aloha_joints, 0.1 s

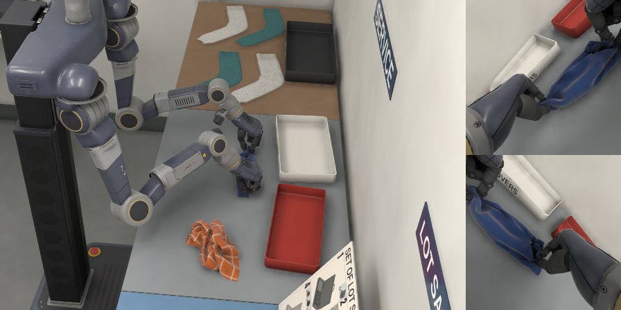R joints 20 28 -64 88 4 -67 34, 508 -13 817, 2 0 -100, 97 24 2, 0, tips 14 37 125, 18 50 125, 6 45 62, -10 43 56, -22 42 51. L joints -16 9 19 97 6 -68 -15, 503 184 817, 2 0 -100, -98 17 -2, 0, tips 15 -36 125, 17 -51 125, 6 -45 63, -10 -42 56, -22 -42 51. Torso joints 604. Base. Camera 508 -1517 2175, -3 78 -63, 100 7 4
[-0.272, 0.153, 0.334, 1.691, 0.105, -1.188, -0.257, 0.00, 0.015, -0.036, 0.125, 0.017, -0.051, 0.125, 0.006, -0.045, 0.063, -0.010, -0.042, 0.056, -0.022, -0.042, 0.051, 0.341, 0.484, -1.115, 1.528, 0.069, -1.177, 0.599, 0.00, 0.014, 0.037, 0.125, 0.018, 0.050, 0.125, 0.006, 0.045, 0.062, -0.010, 0.043, 0.056, -0.022, 0.042, 0.051, 0.604, 0.000, 0.000, 0.000]

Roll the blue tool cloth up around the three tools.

[-0.272, 0.152, 0.335, 1.689, 0.106, -1.186, -0.258, 0.00, 0.017, -0.056, 0.118, 0.021, -0.031, 0.116, 0.006, -0.045, 0.062, -0.010, -0.043, 0.056, -0.021, -0.042, 0.051, 0.345, 0.487, -1.112, 1.539, 0.075, -1.188, 0.593, 0.00, 0.016, 0.055, 0.119, 0.020, 0.035, 0.119, 0.006, 0.044, 0.063, -0.010, 0.043, 0.056, -0.021, 0.041, 0.051, 0.604, 0.000, 0.000, 0.000]
